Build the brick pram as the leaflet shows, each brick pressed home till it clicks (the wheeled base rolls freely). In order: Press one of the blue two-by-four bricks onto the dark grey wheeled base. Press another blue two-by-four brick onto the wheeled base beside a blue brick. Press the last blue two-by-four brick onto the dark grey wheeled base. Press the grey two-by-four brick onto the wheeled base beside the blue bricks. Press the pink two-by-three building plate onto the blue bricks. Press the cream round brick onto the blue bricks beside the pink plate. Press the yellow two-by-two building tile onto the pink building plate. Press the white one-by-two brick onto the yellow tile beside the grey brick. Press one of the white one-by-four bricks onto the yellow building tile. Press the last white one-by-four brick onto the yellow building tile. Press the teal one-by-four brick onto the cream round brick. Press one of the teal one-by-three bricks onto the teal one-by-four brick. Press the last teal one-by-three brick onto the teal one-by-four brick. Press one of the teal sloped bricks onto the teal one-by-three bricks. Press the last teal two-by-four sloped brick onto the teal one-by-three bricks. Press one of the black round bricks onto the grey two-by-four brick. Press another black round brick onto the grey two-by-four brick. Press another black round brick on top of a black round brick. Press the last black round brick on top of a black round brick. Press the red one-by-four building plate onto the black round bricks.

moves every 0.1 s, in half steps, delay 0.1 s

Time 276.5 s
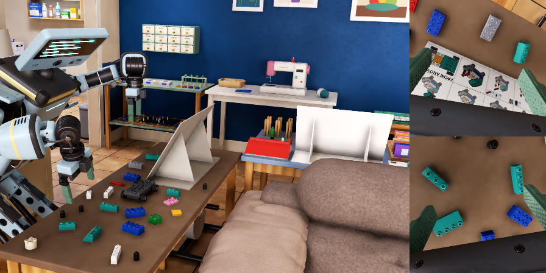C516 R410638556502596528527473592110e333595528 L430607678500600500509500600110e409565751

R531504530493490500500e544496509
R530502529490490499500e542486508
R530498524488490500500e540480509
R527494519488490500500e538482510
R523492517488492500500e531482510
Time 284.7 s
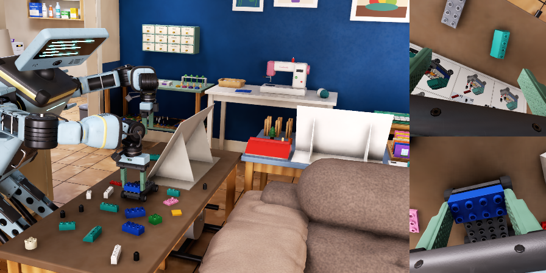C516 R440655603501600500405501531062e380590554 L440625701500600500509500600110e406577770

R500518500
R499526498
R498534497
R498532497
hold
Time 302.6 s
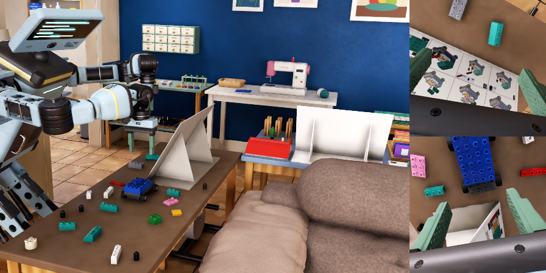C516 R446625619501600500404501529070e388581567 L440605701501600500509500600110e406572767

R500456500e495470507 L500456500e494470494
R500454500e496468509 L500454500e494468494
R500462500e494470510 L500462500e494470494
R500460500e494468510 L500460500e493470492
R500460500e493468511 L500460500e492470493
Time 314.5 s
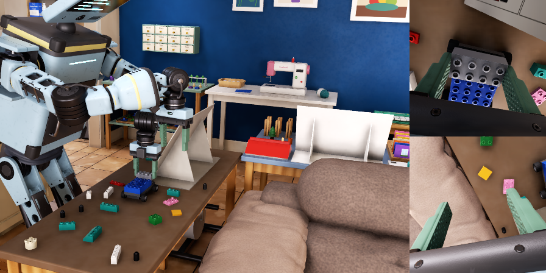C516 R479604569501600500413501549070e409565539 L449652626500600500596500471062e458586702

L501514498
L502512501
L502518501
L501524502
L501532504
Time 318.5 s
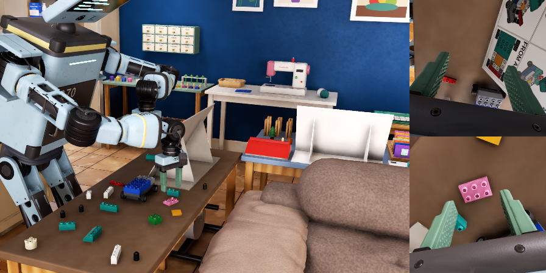C516 R474652599500600500431500427055e411585555 L444628664500600500596500470070e458572740

hold
hold
R501516502
R501534504500500500500e502508512
R499536504
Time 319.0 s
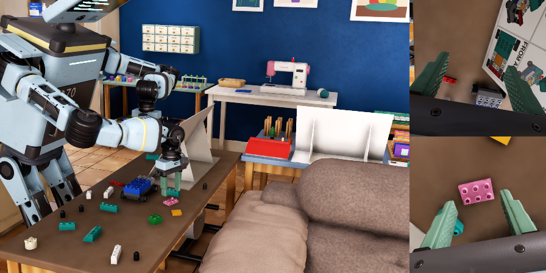C516 R474658600500600500436500423055e412587558 L444628664500600500596500470070e458572740

R501526502
R500518500
R500510500
hold
hold
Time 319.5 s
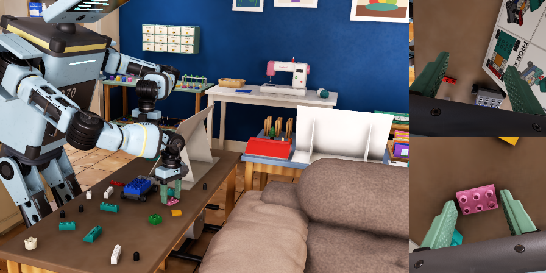C516 R474663600500600500436500423055e411589559 L444628664500600500596500470070e458572740

R500500500500500500460
R500500500500500500460
R500500500500500500460
R500500500500500500460
R500498500
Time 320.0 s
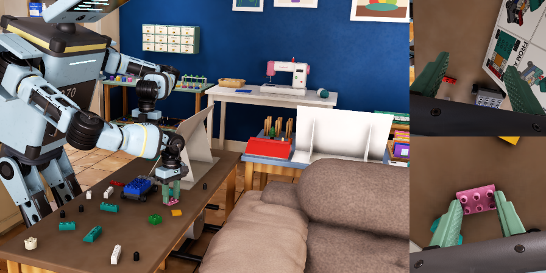C516 R474663600500600500436500423040e411589559 L444628664500600500596500470070e458572740

R500482500
R498464501500498500500
R489444505500492500500
R476436511500484500500
R456440520500478500500
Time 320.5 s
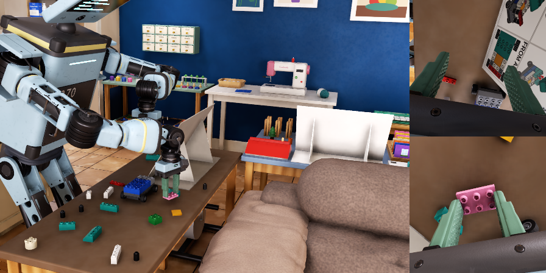C516 R473656601500600500438500421040e411586556 L444628664500600500596500470070e458572740

R438450530501476502500
R425466536501474502500
R422480539498474501500e489494478
R423488536498476501500
R433490533501478502500
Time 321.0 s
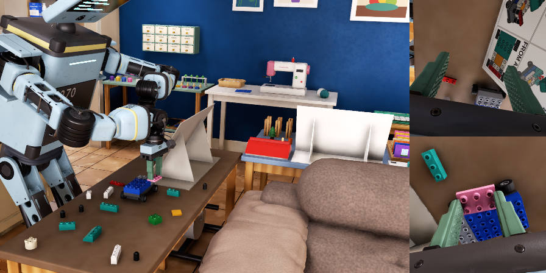C516 R454643610501600499460500408040e408583547 L444628664500600500596500470070e458572740

R455506522501484502500
R476522511501490502500
R491520505
hold
hold
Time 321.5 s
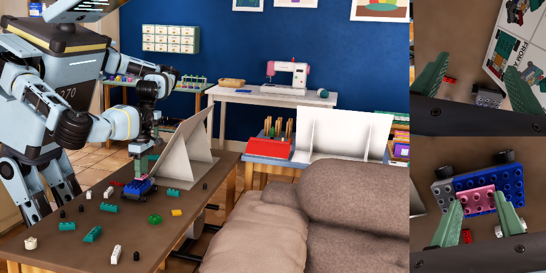C516 R446646614500600500470500405040e406585547 L444628664500600500596500470070e458572740

hold
R496506507
R491512513500498500500
R493516511
R497514505
R498512501
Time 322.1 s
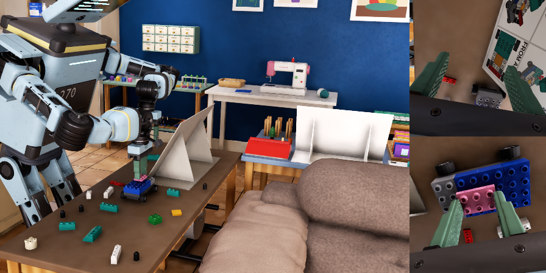C516 R445648616500600500471500404040e406587548 L444628664500600500596500470070e458572740

R498512501
R500514500
R500516500
R499524498
R499530496
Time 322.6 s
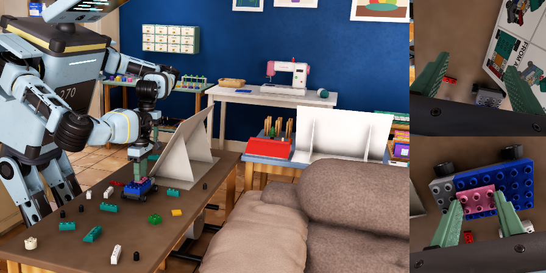C516 R444650616500600500471500404040e406587549 L444628664500600500596500470070e458572740

R499526496
hold
hold
hold
hold
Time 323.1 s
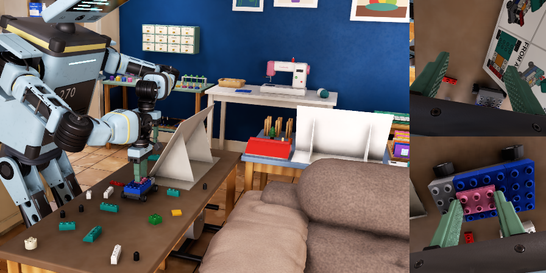C516 R445650617500600500471501404040e406588549 L444628664500600500596500470070e458572740

R498514494
R498502494498500501510
R499500496498500501508
hold
hold
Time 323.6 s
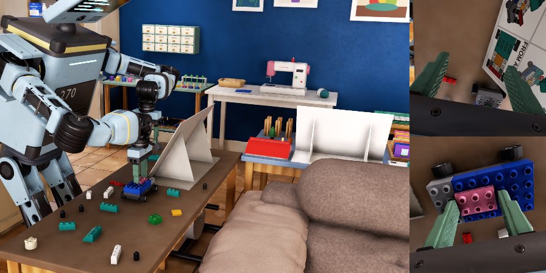C516 R444651616500600500471500404048e406588548 L444628664500600500596500470070e458572740

R500496500
R500478500
R496462493
R477472465500502500500
R457492436
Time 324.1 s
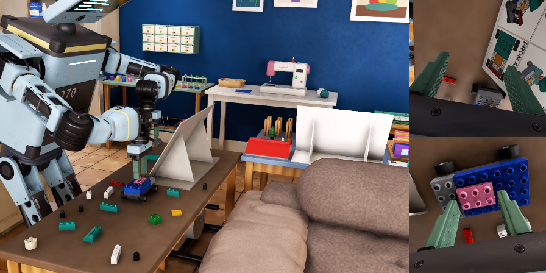C516 R444645614501600500471500404048e405585545 L444628664500600500596500470070e458572740

R448502418501504502500
R444506413501504502497
R444510413500502500500
R444510415500502500500
R444508415
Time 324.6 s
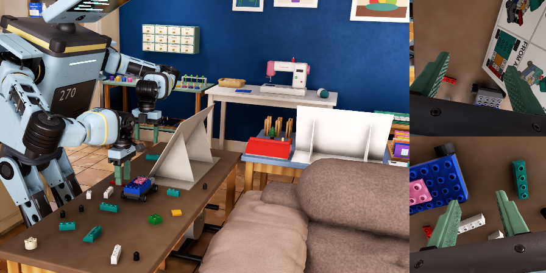C516 R429646591500600500468500405045e385582525 L444628664500600500596500470070e458572740

R444508413500504500500
R444510413
R444508415500502500500
R444508415499502502500
R444508413498504501500
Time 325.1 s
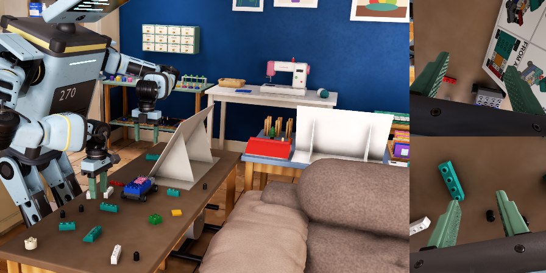C516 R415648570501600500466501406045e364575514 L444628664500600500596500470070e458572740

R444510413500504500500
R444508413
R444508415500502500500
R444508413500504500500
R444508413
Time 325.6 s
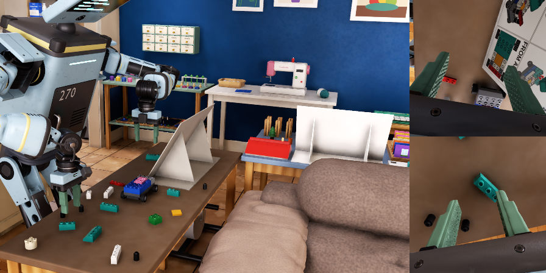C516 R398651544500600500463500407045e335561509 L444628664500600500596500470070e458572740

R444508413500504500500
R447508416
R451508423498502501500
R463514442
R476520463500502500500
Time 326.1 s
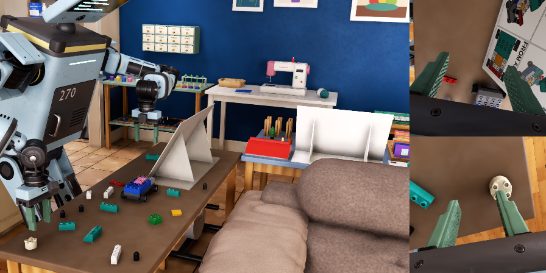C516 R385653523500600500460500408045e323552510 L444628664500600500596500470070e458572740

R488516483
R496506495
R500500500
hold
R500502500
R500518500
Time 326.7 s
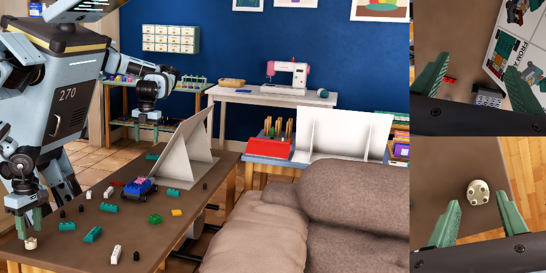C516 R382656518500600500460500409045e322551510 L444628664500600500596500470070e458572740

R500532500
R500534500
R501528502
R500518500
R500510500
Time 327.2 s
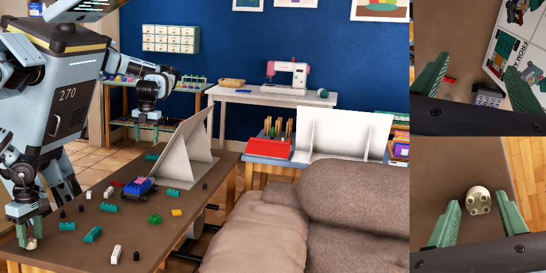C516 R382662518500600500460500409045e325555510 L444628664500600500596500470070e458572740

hold
hold
R502500499500500500460
R500500500500500500460
R500500500500500500460
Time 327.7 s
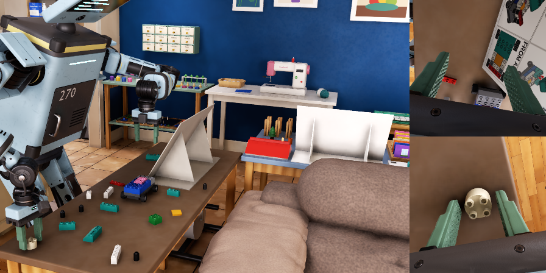C516 R382664518500600500460500409041e326555510 L444628664500600500596500470070e458572740

R500500500500500500490
R500496500500500500490
R501478502500502500490
R504460507500506500490
R520454530500518500500
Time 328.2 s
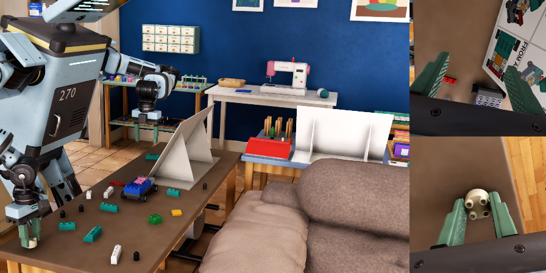C516 R382662518500600500459500409030e325554510 L444628664500600500596500470070e458572740

R537458551501528502500
R548472569501534502500
R553484576500536500500
R554490580500536500500e556534493
R554492580502538499500e565532495
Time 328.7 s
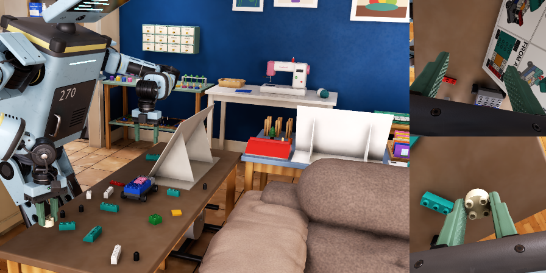C516 R392652532500600500437500422029e329557509 L444628664500600500596500470070e458572740

R556490579502536499500e571536499
R552492580500536500500
R554490580500538500500
R553492578500538500500
R555492577500536500500
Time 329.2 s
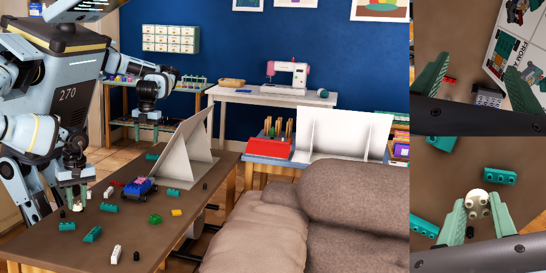C516 R406650554500600500414500448029e349568509 L444628664500600500596500470070e458572740

R554492580502536499500
R554490580502538499500
R554490580500538500500
R554490580500536500500
R553490578500536500500
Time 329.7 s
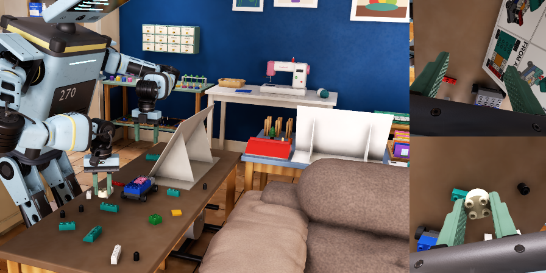C516 R423647578500600500401500485030e376581520 L444628664500600500596500470070e458572740

R553490578499536498500e580524555
R554492580499536498500
R553492578502536499500
R549494571502534499500
R534508550500524500500
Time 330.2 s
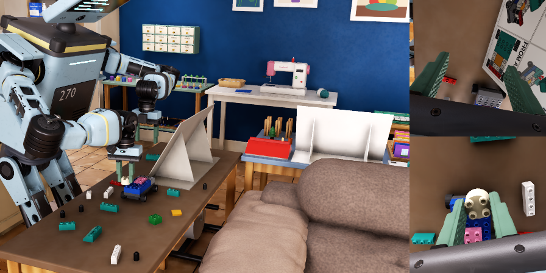C516 R437644600500600500402500519030e396588537 L444628664500600500596500470070e458572740

R520522530500516500500
R508520512
hold
hold
hold
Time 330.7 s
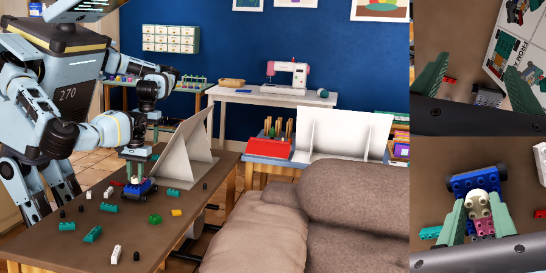C516 R441647605500600500404500529030e398590541 L444628664500600500596500470070e458572740

R501504504
R502506506
R502508506
R501508502500502500500
R500508500
